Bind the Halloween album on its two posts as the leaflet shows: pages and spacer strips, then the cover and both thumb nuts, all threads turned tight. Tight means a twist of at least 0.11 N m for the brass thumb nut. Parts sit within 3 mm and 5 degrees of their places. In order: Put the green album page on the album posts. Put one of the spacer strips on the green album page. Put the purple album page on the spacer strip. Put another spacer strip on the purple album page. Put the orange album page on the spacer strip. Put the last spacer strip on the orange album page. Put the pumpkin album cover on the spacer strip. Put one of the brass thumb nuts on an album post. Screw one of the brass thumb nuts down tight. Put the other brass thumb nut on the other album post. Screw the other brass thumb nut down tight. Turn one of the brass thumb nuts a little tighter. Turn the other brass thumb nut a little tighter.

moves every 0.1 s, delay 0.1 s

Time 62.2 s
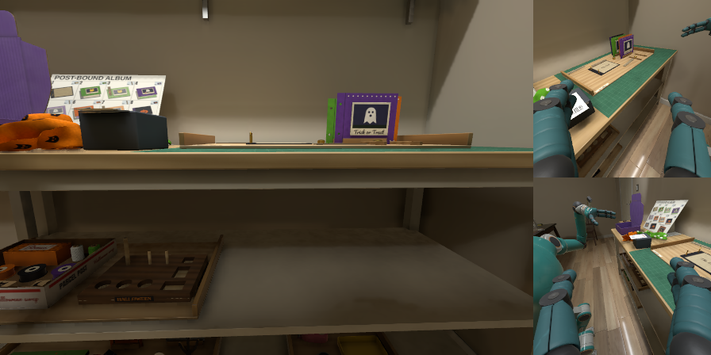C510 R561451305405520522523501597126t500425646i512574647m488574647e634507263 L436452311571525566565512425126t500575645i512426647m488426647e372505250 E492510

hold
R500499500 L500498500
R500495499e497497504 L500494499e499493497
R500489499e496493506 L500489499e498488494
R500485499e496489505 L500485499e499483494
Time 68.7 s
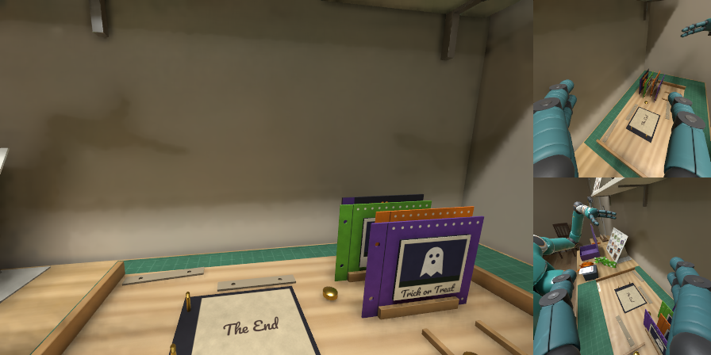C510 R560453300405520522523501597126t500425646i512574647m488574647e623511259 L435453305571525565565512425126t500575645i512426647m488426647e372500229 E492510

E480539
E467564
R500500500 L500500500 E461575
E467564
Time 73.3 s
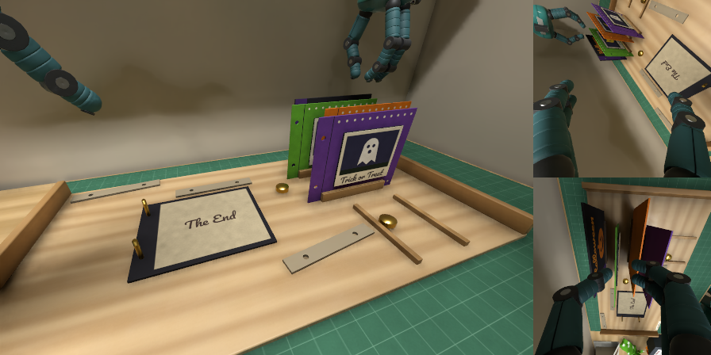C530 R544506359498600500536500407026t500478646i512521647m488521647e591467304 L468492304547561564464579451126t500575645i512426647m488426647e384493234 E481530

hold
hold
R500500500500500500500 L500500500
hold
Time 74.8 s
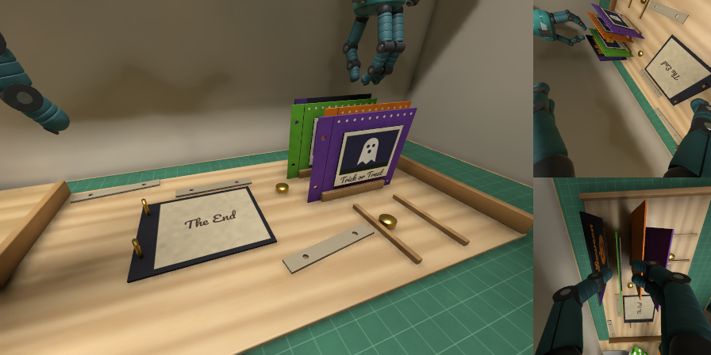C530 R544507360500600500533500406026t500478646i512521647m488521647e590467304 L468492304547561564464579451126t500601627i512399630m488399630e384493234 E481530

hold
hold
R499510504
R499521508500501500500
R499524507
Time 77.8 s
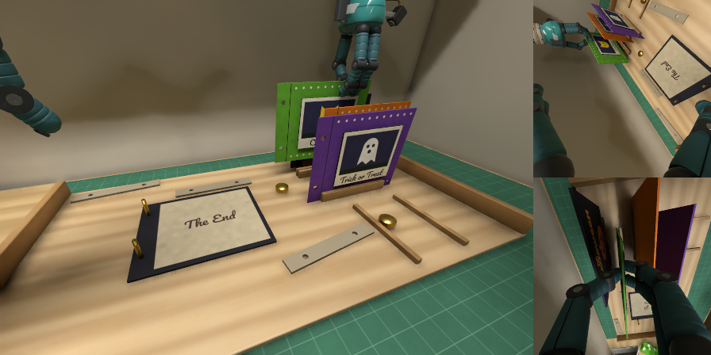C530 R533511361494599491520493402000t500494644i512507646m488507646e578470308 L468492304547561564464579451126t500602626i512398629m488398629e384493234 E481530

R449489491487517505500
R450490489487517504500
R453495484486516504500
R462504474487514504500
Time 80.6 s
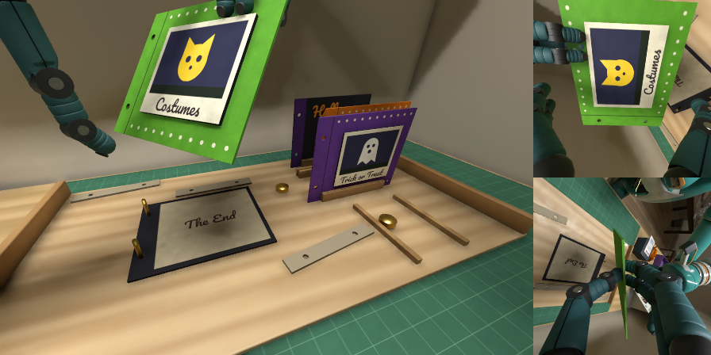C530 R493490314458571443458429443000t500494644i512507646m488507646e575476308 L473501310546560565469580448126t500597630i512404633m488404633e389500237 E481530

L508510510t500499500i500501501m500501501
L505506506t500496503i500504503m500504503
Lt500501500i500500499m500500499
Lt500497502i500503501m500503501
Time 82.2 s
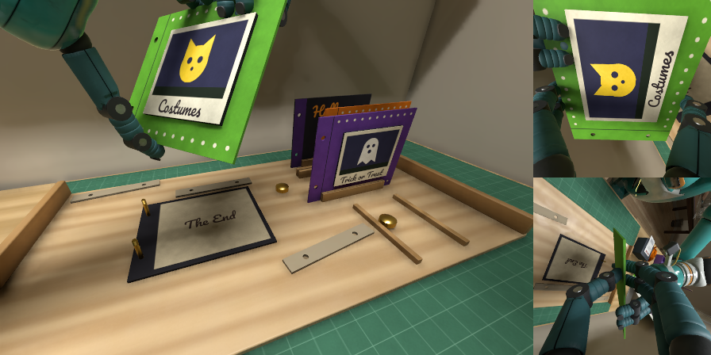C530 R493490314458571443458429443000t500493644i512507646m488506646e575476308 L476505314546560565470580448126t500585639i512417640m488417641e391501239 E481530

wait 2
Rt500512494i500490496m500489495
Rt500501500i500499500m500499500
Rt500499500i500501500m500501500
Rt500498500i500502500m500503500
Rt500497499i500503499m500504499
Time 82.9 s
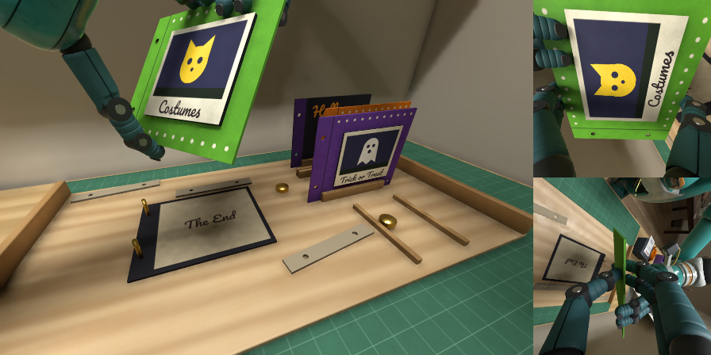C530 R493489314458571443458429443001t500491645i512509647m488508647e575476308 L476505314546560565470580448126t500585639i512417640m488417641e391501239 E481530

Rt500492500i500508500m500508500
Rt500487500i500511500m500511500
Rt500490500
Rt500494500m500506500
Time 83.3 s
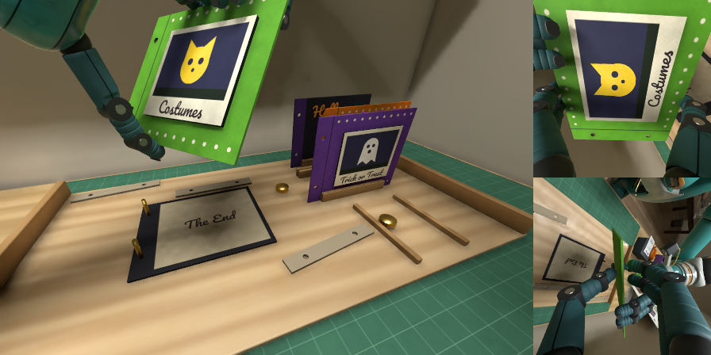C530 R493489314458571443458429443022t500480645i512519646m488518646e575476308 L476505314546560565470580448126t500585639i512417640m488417641e391501239 E481530

hold
R502497502
R504492507
R508487512
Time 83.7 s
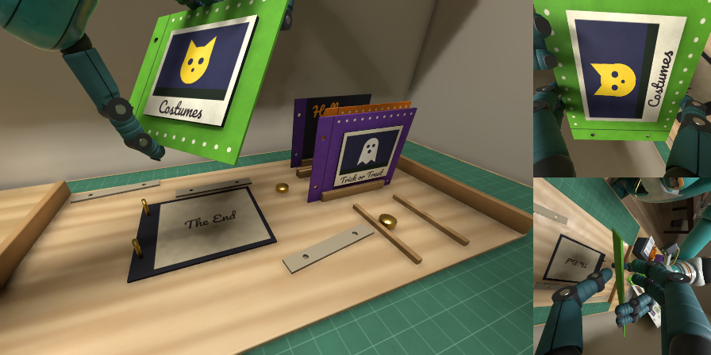C530 R494488315458571443458429443026t500478645i512521646m488521646e575475308 L476505314546560565470580448126t500585639i512417640m488417641e392501239 E481530

R510483515
R517484517e505482500 L501503500497498499500
R526492517e514483498 L502509501492496499500
R535502517e522486495 L503516502487493499500
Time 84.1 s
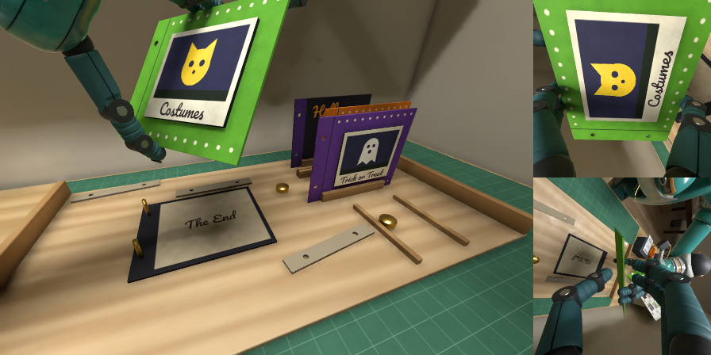C530 R502482322458571443458429443026t500478645i512521646m488521646e578468308 L476507314545563563472577443126t500585639i512417640m488417641e393501240 E481530

R541510517e525494494 L504522503483490499500
R543514516e525496493 L505524504481489500500
R543516515e523496492 L505526504480488501500
R543514515e520496492 L504524504481487501500
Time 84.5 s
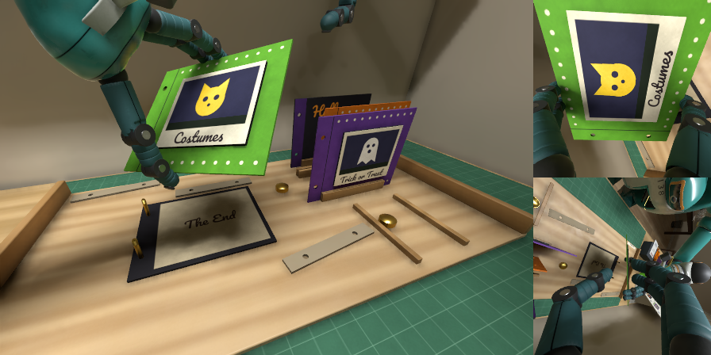C530 R524485331458571443458429443026t500478645i512521646m488521646e592464306 L481516317536579550484558420126t500585639i512417640m488417641e403500249 E481530

R542516514e517495493 L504525504482486501500
R539515513e514496495 L504526504482486502500
R532510511 L504524504483486503500
R521508508 L505526503483485504500
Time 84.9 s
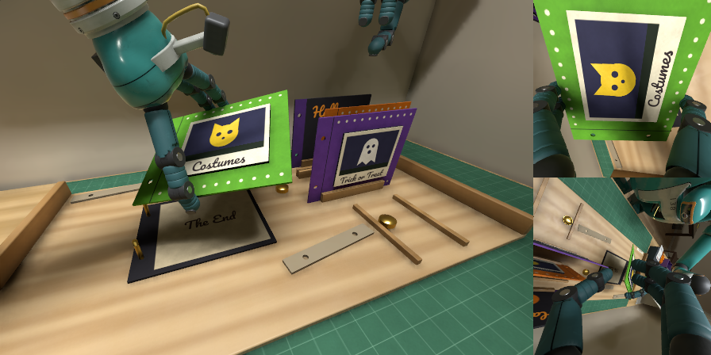C530 R538493335458571443458429443026t500478645i512521646m488521646e595465302 L479530317525591533502533406126t500585639i512417640m488417641e409502254 E481530

L505524504484485505500
L504525504484485506500e529500513
R500500500 L504526504485484506500e531501512
L505524504487485506500i500519508e528499511
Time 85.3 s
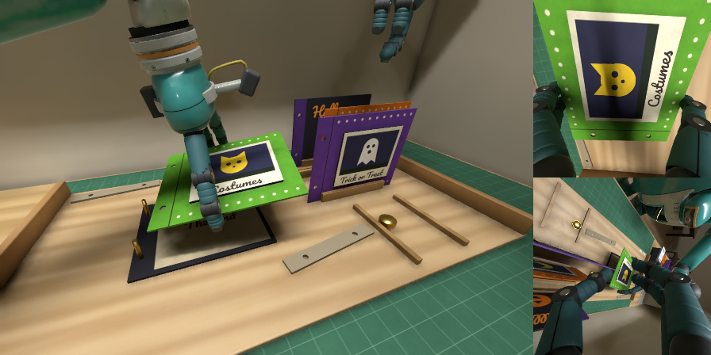C530 R540494336458571443458429443026t500478645i512521646m488521646e595465302 L481541318511598513523510403126t500585639i512417640m488417641e422501260 E481530

L504519503490488506500e523498509
L502512502493492504500
hold
hold
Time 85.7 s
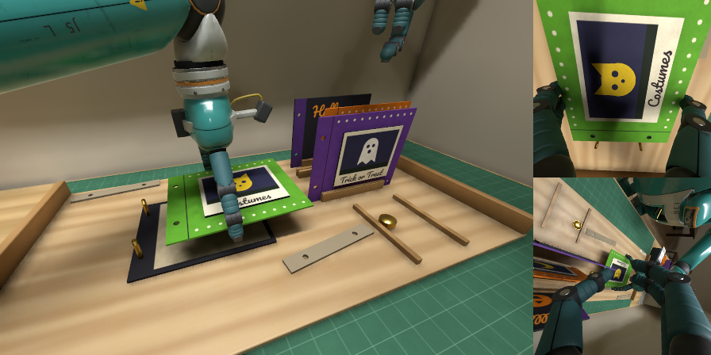C530 R540494336458571443458429443026t500478645i512521646m488521646e595465302 L482547318505600503535501406126t500586639i512417641m488417641e429501262 E481530

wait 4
L500500500
hold
hold
L490500497
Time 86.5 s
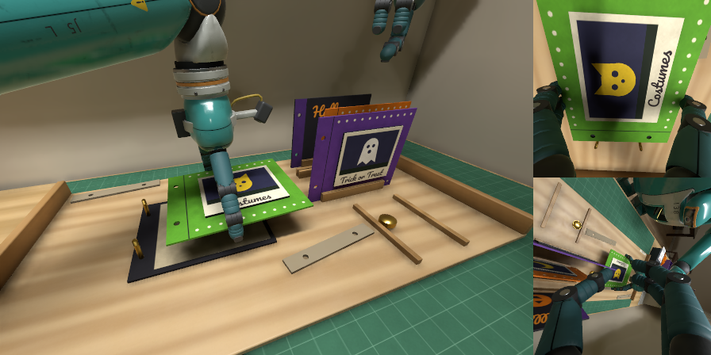C530 R540494336458571443458429443026t500478645i512521646m488521646e595465302 L482547318505600503534501406126t500586639i512417641m488417641e429501262 E481530

L480500493500501499500
L475500492500501498500
L477501492
L483503494499500499500
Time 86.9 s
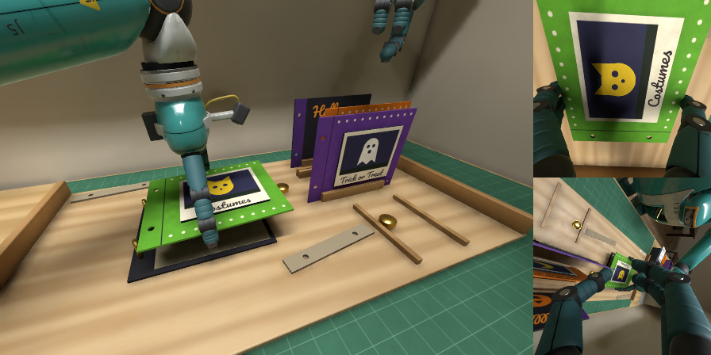C530 R540494336458571443458429443026t500478645i512521646m488521646e595465302 L472547315506600504534501406126t500586639i512417641m488417641e420502258 E481530

L490505496
R500500500 L496503499
hold
L500500500
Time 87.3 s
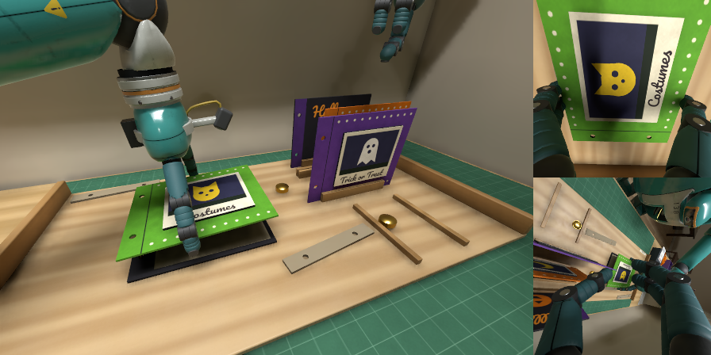C530 R540494336458571443458429443026t500478645i512521646m488521646e595465302 L470548314507600503534500406126t500586639i512417641m488417641e417503257 E481530

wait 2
L500502500500501499500
L499503500
L499504499
L500504499
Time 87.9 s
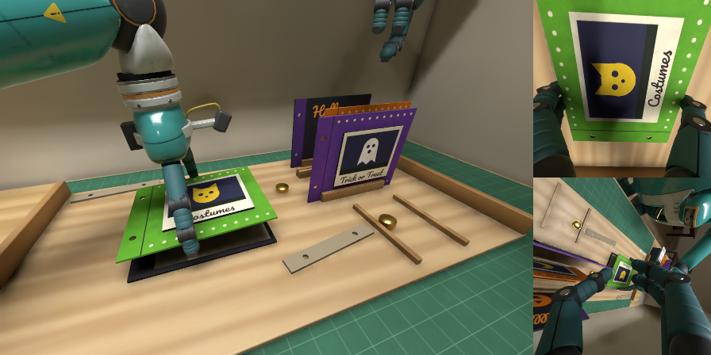C530 R540494336458571443458429443026t500478645i512521646m488521646e595465302 L469550314508600503533500406126t500586639i512417641m488417641e417504257 E481530

L500505500
L500505500
Le501505498
L500500500501500500500
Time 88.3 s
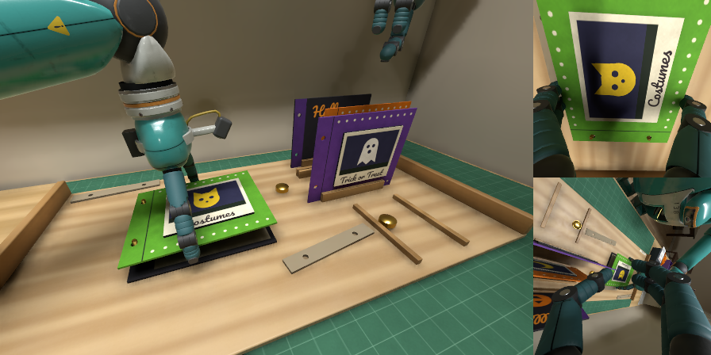C530 R540494336458571443458429443026t500478645i512521646m488521646e595465302 L469552314508600503533500406126t500586639i512417641m488417641e417505256 E481530

hold
hold
hold
hold
L500503500500500498500
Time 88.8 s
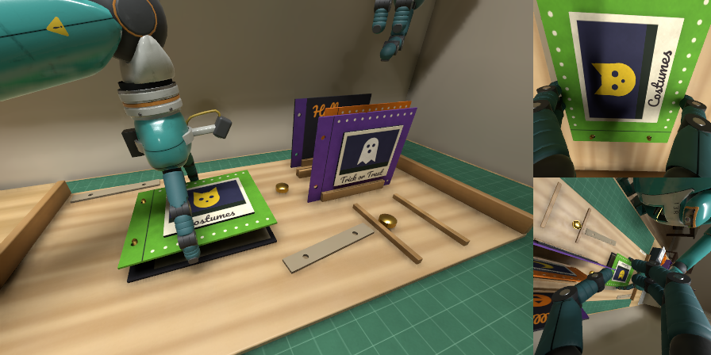C530 R543492337458571443458429443026t500478645i512521646m488521646e599463304 L473550316508600503533501406126t500586639i512417641m488417641e421504257 E481530

L500505501501500496500
L500505501501500496500
L500504500501500496500
hold
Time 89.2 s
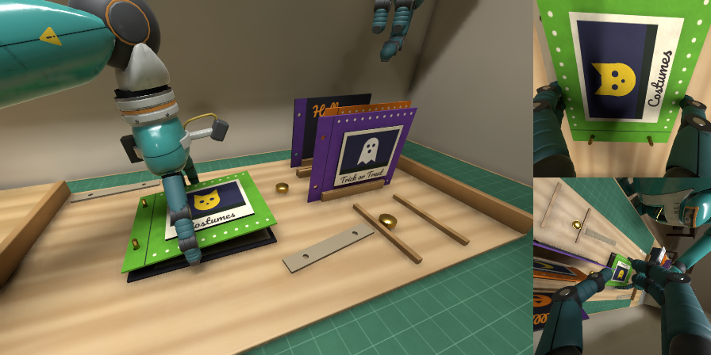C530 R543492337458571443458429443026t500478645i512521646m488521646e599463304 L473552316513599504533500406126t500586639i512417641m488417641e419506255 E481530

hold
L500500500
hold
Lt500484507i500513506m500513506
Lt500495503i500504502m500504502
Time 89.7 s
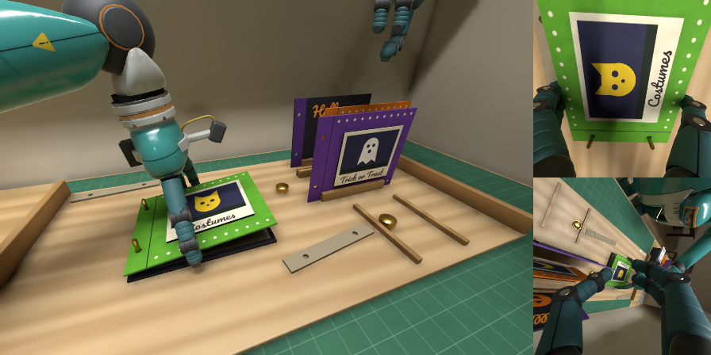C530 R543492337458571443458429443026t500478645i512521646m488521646e599463304 L473552316514599505533500406126t500586639i512417641m488417641e419506255 E481530

Lt500501500i500499500m500499500
Lt500502498i500498498m500498498
Lt500502497i500497497m500497497
Lt500503497i500496497m500496497
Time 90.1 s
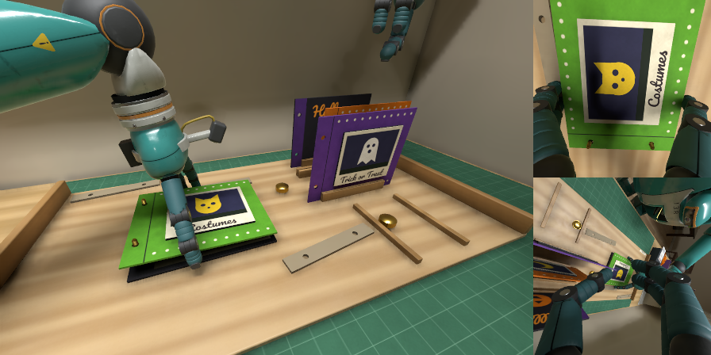C530 R543492337458571443458429443026t500478645i512521646m488521646e599463304 L473552316514599505533500406126t500588637i512415639m488415639e419506255 E481530

Lt500506496i500493495m500493495
Li500494496
Lm500496497
Lm500498499
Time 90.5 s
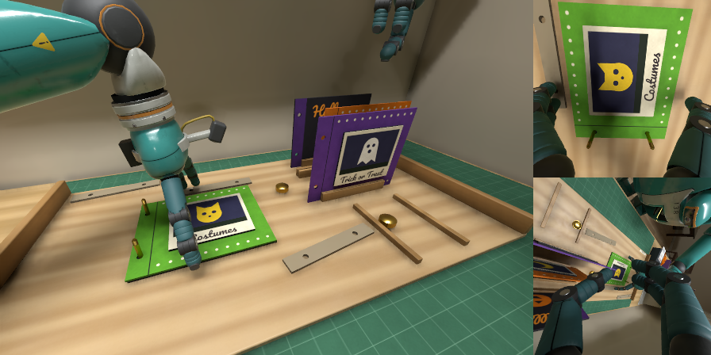C530 R543492337458571443458429443026t500478645i512521646m488521646e599463304 L473552316514599505533500406126t500594633i512408635m488408635e419506255 E481530

L500498500
L500486500
L500472500
L500466500
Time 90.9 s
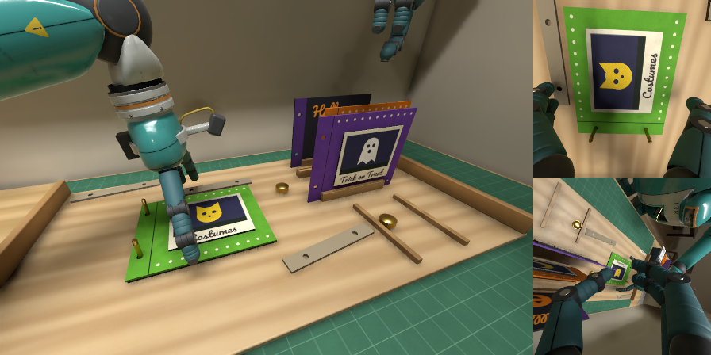C530 R543492337458571443458429443026t500478645i512521646m488521646e599463304 L473546316514599505533500406126t500594633i512408635m488407634e418503257 E481530

L500469500
L500481500
L500493500
hold
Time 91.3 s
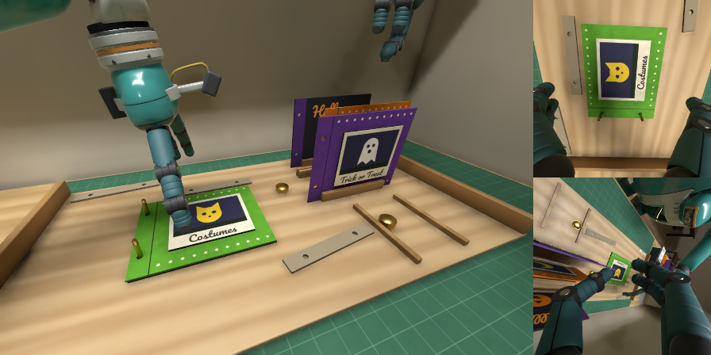C530 R540494336458571443458429443026t500478645i512521646m488521646e595465302 L470539314514599505533500406126t500594633i512408635m488407634e414501257 E481530

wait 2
Lt500498502i500502502m500503502
Lt500492506i500508506m500509506
Lt500485510i500514510m500515510
Lt500484510i500516510m500516510
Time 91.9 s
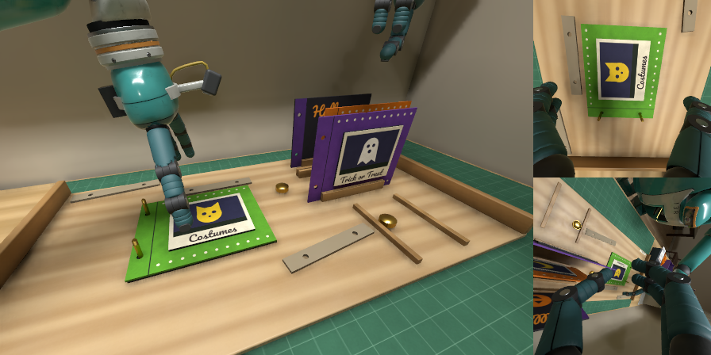C530 R543492337458571443458429443026t500478645i512521646m488521646e599463304 L473537316514599505533500406126t500587638i512414640m488415639e417499259 E481530

hold
hold
hold
Lt500499501m500501501
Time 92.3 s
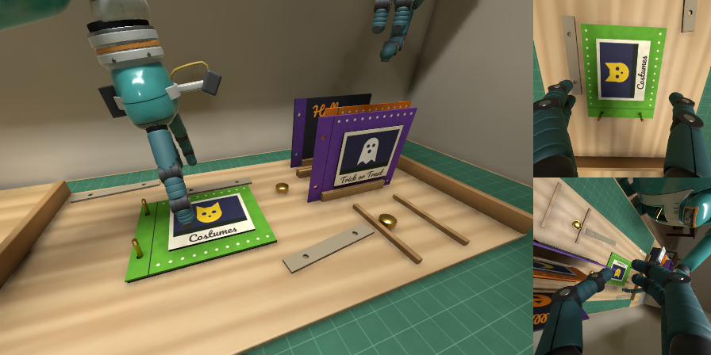C530 R543492337458571443458429443026t500478645i512521646m488521646e599463304 L473537316514599505533500406126t500576645i512425646m488426646e417499259 E481530

L500500501501499500500t500495500i500505500m500506500
L502501505501496500500t500495500i500506500m500506500
L505501509502492499500t500495500i500505500m500505500
L508501513503488499500t500496500i500505500m500505500
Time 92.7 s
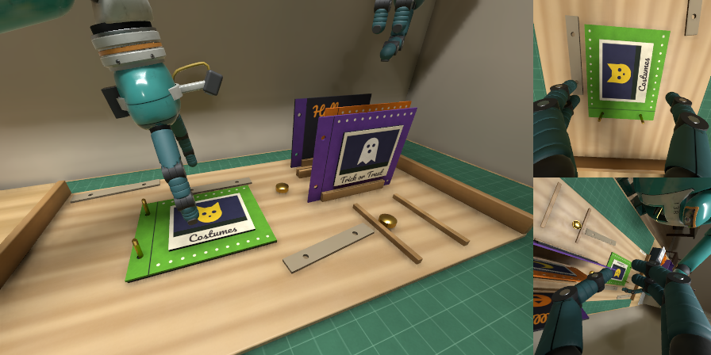C530 R543492337458571443458429443026t500478645i512521646m488521646e599463304 L474537318514599507539501408121t500570645i512431647m488432646e419499259 E481530

L509502516504485499500t500496500i500505500m500505500
L510502518504484499500t500497500i500505500m500505500
L510502517504485498500t500497500i500505500m500505500
L509501517504485498500t500497500i500505500m500505500
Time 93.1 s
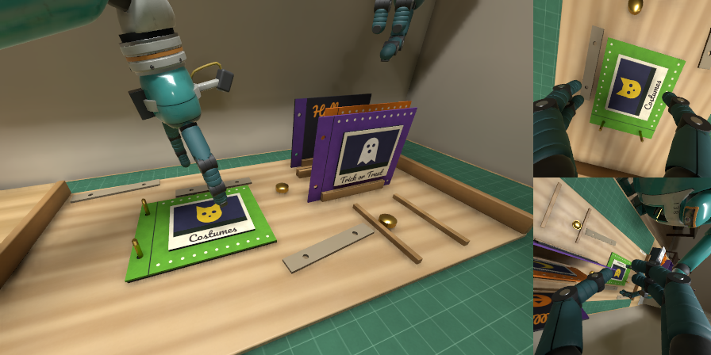C530 R543492337458571443458429443026t500478645i512521646m488521646e599463304 L478538326514598516559505419110t500566646i512438647m488438647e423499261 E481530

L509501518504484498500t500497500i500505500m500505500
L510502518504484497500t500497500i500505500m500505500
L510502517504485497500t500496500i500505500m500505500
L509501517505485497500t500496500i500505500m500505500
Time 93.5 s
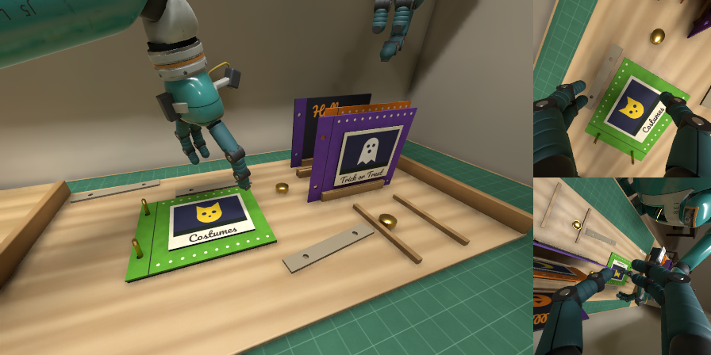C530 R543492337458571443458429443026t500478645i512521646m488521646e599463304 L482539334513596524577506436100t500562646i512444647m488444647e429499263 E481530

L510502518505484496500t500496500i500505500m500505500
L509503517504485496500t500496500i500505500m500505500
L510502517504485496500t500496500i500505500m500505500
L510501518505485495500t500496500i500505500m500505500
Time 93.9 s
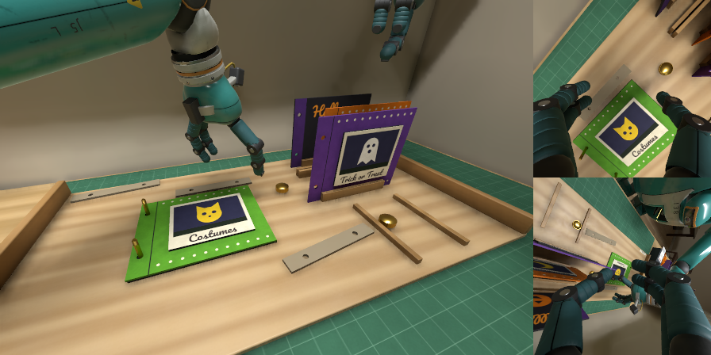C530 R543492337458571443458429443026t500478645i512521646m488521646e599463304 L487540342512594533590504456089t500557646i512449647m488450646e435500264 E481530

L509501517505486495500t500496500i500505500m500505500
L508502515504488496500t500496500i500505500m500505500e515503501
L506501511503490497500t500495500i500505500m500505500
L504501505t500495500i500505500m500505500
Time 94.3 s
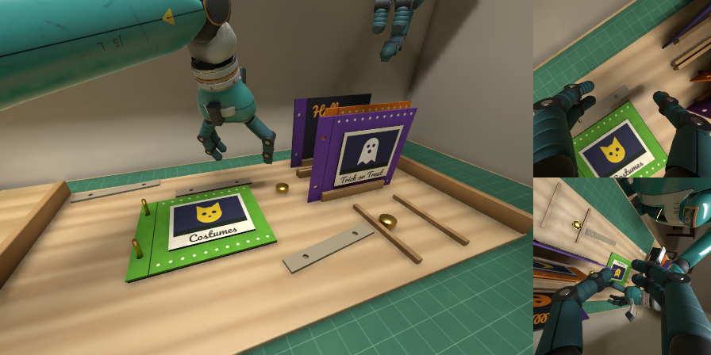C530 R540494336458571443458429443026t500478645i512521646m488521646e595465302 L487542347510591540597500474079t500552646i512455647m488456646e437502263 E481530

L501500502t500495500i500505500m500505500
Lt500496500i500505500m500505500
Lt500496500i500505500m500505500
Lt500496500i500505500m500505500
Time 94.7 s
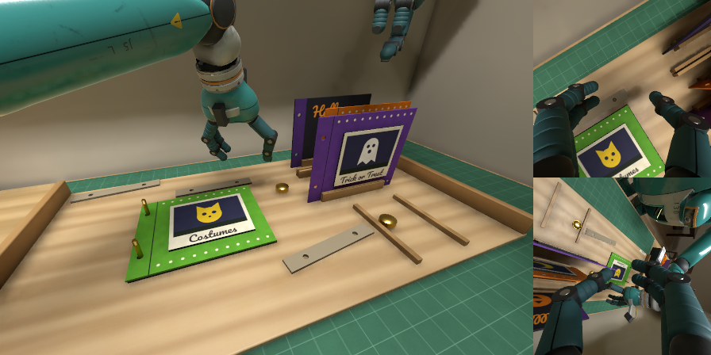C530 R540494336458571443458429443026t500478645i512521646m488521646e595465302 L487542347510591541597500475068t500546646i512461647m488461646e438502264 E481530

Lt500496500i500505500m500505500
Lt500495500i500505500m500505500
Lt500495500i500505500m500505500
Lt500495500i500505500m500505500
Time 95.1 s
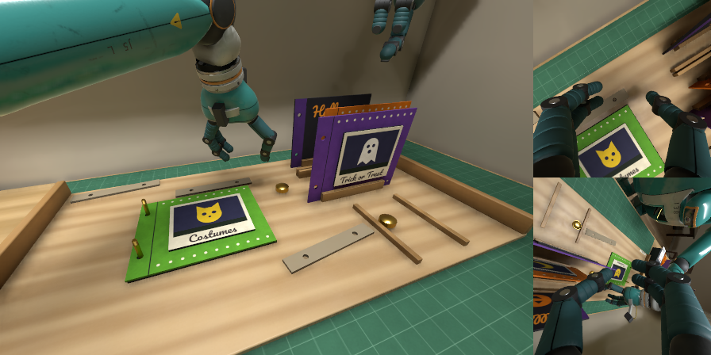C530 R540494336458571443458429443026t500478645i512521646m488521646e595465302 L487542347510591541597500475057t500541646i512466647m488467647e438502263 E481530

Lt500495500i500505500m500505500
Lt500495500i500505500m500505500
Lt500495500i500505500m500505500
Lt500495500i500505500m500505500
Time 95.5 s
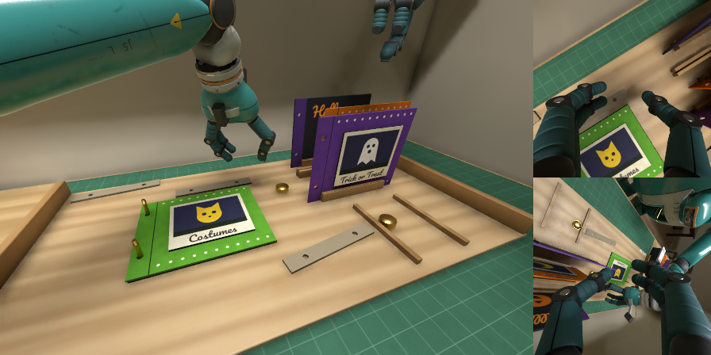C530 R540494336458571443458429443026t500478645i512521646m488521646e595465302 L487542347510591541597500475045t500535646i512472647m488473647e438502263 E481530

Lt500495500i500505500m500505500
Lt500495500i500505500m500505500
Lt500494500i500505500m500505500
Lt500494500i500505500m500505500
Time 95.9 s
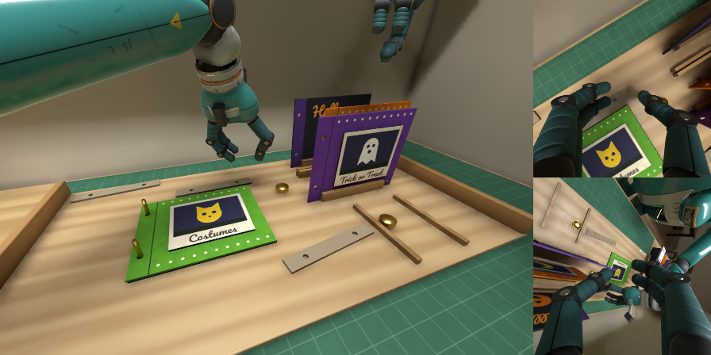C530 R540494336458571443458429443026t500478645i512521646m488521646e595465302 L487542347510591541597500475033t500529646i512478647m488478647e438502263 E481530

Lt500494500i500505500m500505500
Lt500494500i500505500m500505500
Lt500494500i500505500m500505500
Lt500494500i500505500m500505500
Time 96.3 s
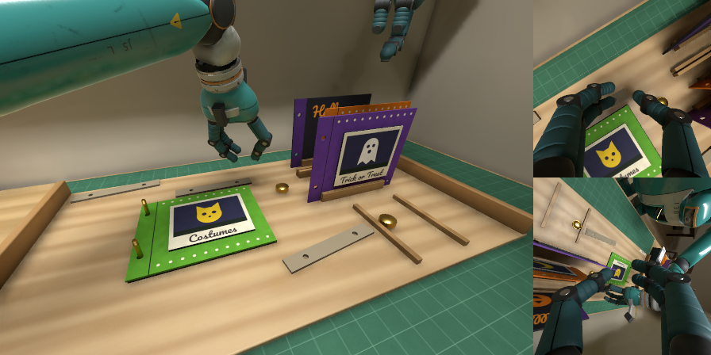C530 R540494336458571443458429443026t500478645i512521646m488521646e595465302 L487542347510591541597500475020t500522646i512484647m488484647e438502263 E481530

Lt500494500i500505500m500505500
Lt500494500i500505500m500505500
Lt500494500i500505500m500505500
Lt500494500i500505500m500505500
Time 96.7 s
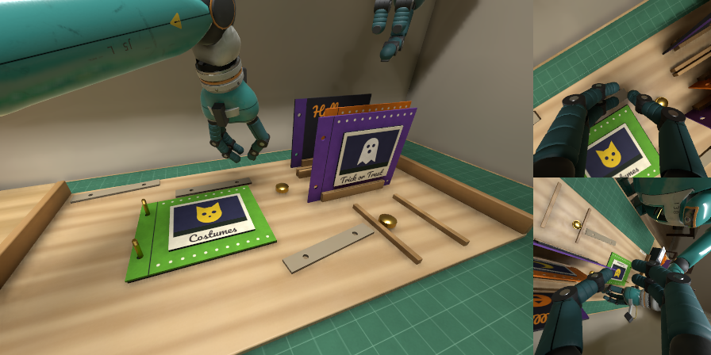C530 R540494336458571443458429443026t500478645i512521646m488521646e595465302 L487542347510591541597500475007t500514646i512489647m488490647e438502263 E481530

Lt500494500i500505500m500505500
Lt500494500i500505500m500505500
Lt500494500
Lt500493497i500505498m500505498
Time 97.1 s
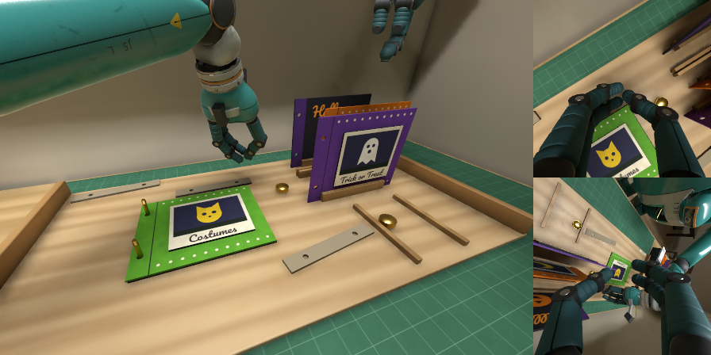C530 R540494336458571443458429443026t500478645i512521646m488521646e595465302 L487542347510591541597500475000t500507646i512495647m488495647e438502263 E481530

Lt500487493i500511495m500511495
Lt500485492i500513494m500513494
Lt500487493i500511495m500511495
Lt500494497i500505498m500505498
Lt500500501i500500501m500500501
Lt500501500m500499500
Li500499500
hold
Lt500498499i500501499
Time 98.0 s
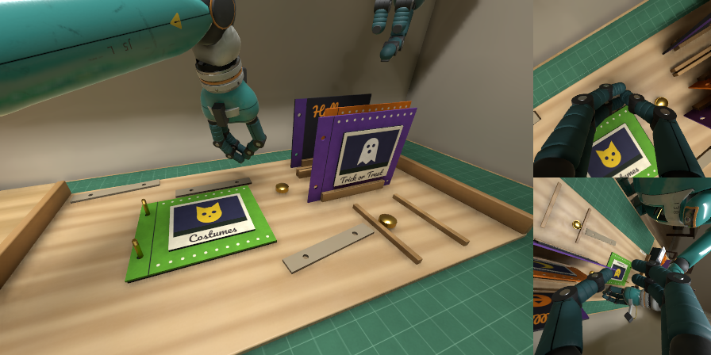C530 R540494336458571443458429443026t500478645i512521646m488521646e595465302 L487542347510591541597500475000t500505645i512496646m488496646e438502263 E481530

Lm500502499
L500504500500499500500t500497499i500502499
L498513499
L497519499500499500500
L496520500
